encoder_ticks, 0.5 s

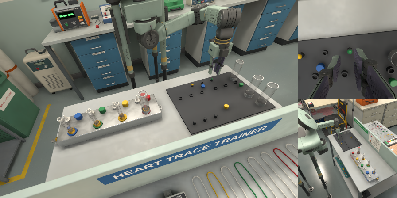R joints -102 97 75 118 76 99 167, 534 271 81, 0 -1 -100, 11 99 -1, 25. Torso joints 606. Base. Camera 1040 -175 521, -69 11 -71, 26 96 -11
892,3155,2900,3396,2911,3178,3948,25,606,0,0,2048

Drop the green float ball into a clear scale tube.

889,3141,2921,3402,2938,3167,3953,25,606,0,0,2048
